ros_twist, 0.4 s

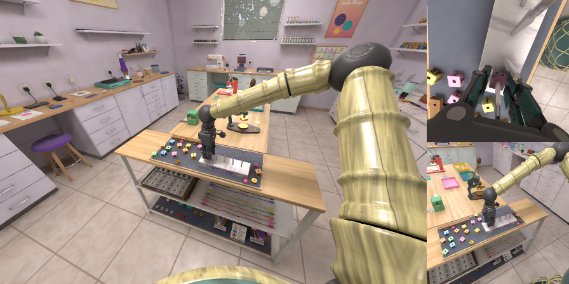R 717 -116 74, 0 0 -100, -84 54 1, 36. Base. Head -12 36. Camera 136 -19 578, 79 -17 -59, -21 -98 0

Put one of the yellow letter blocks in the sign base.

twist: {linear: {x: 0.001, y: 0.000, z: 0.169}, angular: {x: -0.01, y: 0.00, z: 0.01}}
gripper: {position: 0.040}
cmd_vel: {linear: {x: 0.000, y: 0.000}, angular: {z: 0.000}}
head: {pan: 0.00, tilt: 0.00}
